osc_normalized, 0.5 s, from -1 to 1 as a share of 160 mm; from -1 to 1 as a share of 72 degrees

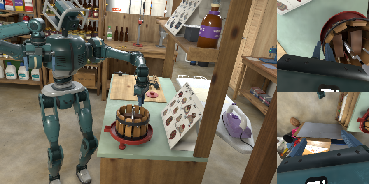R 372 -239 408, 0 0 -100, 26 97 0, 110. L 573 260 201, -6 12 -99, 46 -88 -14, 14. Base. Camera 1501 -473 798, -73 55 -41, 57 82 9

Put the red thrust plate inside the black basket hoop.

[0.000, 0.000, 0.000, 0.000, 0.000, 0.000, -1.00, -0.307, 0.341, 0.116, -0.019, -0.009, -0.033, 0.61, 0.000, 0.000, 0.000]
